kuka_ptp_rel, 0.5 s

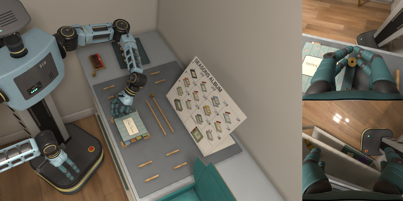R joints 86 62 -97 128 -98 83 66, 370 -198 84, -1 1 -100, -100 -1 1, 112, tips 19 -79 124, 19 78 124, -19 79 124, -19 -78 124. L joints 75 65 -92 107 -60 65 -172, 393 161 78, -22 -61 -76, -94 35 0, 0, tips 19 8 130, 19 -5 130, -19 -19 131, -19 17 131. Torso joints 673. Base. Camera 903 -374 1132, -30 53 -79, 84 54 4

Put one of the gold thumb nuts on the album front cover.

L: GRIP(35.5)
L: SET_thumb({thumb_x 0.0, thumb_y 20.3, thumb_z 1.3})
L: SET_index({index_x 0.0, index_y -24.5, index_z 2.4})
L: SET_middle({middle_x 0.0, middle_y -11.4, middle_z 1.9})
L: SET_ring({ring_x 0.0, ring_y 14.4, ring_z 2.1})
